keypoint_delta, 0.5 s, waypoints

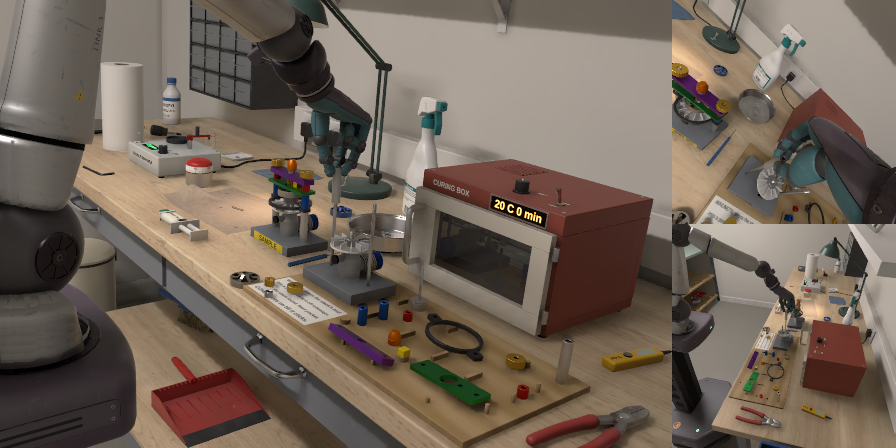R 18 261 1095, 4 100 0, 75 -4 66, 4, tips 15 37 124, 23 55 125, 7 58 125, -10 43 56, -22 42 51. Base. Camera 456, 2 31 95, 100 -7 0

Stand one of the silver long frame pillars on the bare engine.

R499572500504500502497501496t500511496i499497499m500492496r500500500l500500500 B500500500
